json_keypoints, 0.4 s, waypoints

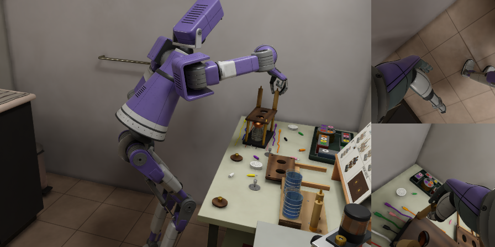R 635 -36 1014, 0 0 -100, 78 -63 0, 22, tips 12 26 125, 24 63 126, 5 63 126, -10 43 56. L 17 366 485, -53 -61 -59, -30 -52 80, 96, tips 15 12 123, 21 -106 124, 4 -106 125, -13 -107 122. Base. Camera -554 -1482 1512, 38 85 -37, 92 -39 5
{"right": {"points": [634.9, -35.2, 1134.0, 618.4, -22.3, 1014.0, 651.3, -48.9, 1014.0], "thumb": [11.7, 25.8, 124.6], "index": [24.1, 63.0, 125.5], "middle": [5.0, 63.1, 125.7], "ring": [-9.8, 43.3, 55.7]}, "left": {"points": [80.7, 438.4, 556.1, -0.4, 335.6, 531.3, 34.7, 395.8, 438.5], "thumb": [15.0, 12.0, 123.1], "index": [21.1, -105.7, 124.2], "middle": [4.0, -106.2, 125.3], "ring": [-12.5, -106.9, 121.5]}, "base": [0.0, 0.0, 0.000]}

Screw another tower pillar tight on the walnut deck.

{"right": {"points": [634.4, -36.0, 1134.4, 607.8, -39.6, 1014.5, 660.3, -32.5, 1014.4], "thumb": [15.0, 22.7, 124.6], "index": [24.1, 70.0, 125.5], "middle": [6.0, 70.8, 125.5], "ring": [-9.8, 40.1, 63.4]}, "left": {"points": [80.7, 438.1, 556.2, -0.4, 335.4, 531.3, 34.6, 395.6, 438.6]}, "base": [-0.2, -0.1, 0.000]}
